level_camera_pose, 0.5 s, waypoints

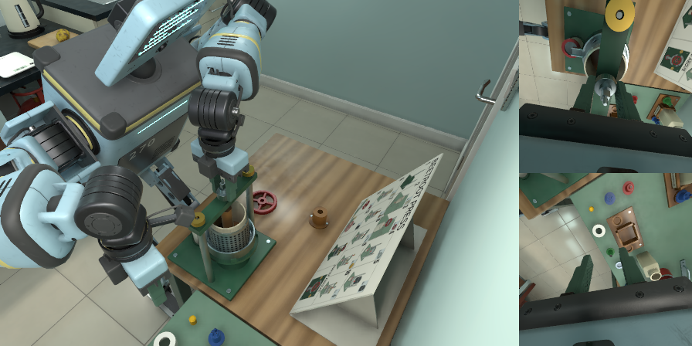R -193 540 294, 1 100 -1, 67 -1 -74, 42. L -90 559 527, -1 100 0, 79 0 -61, 31. Base. Camera 1578, -2 69 72, 100 3 0
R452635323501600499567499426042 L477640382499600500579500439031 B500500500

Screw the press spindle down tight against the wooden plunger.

L477640382499600500552500415000
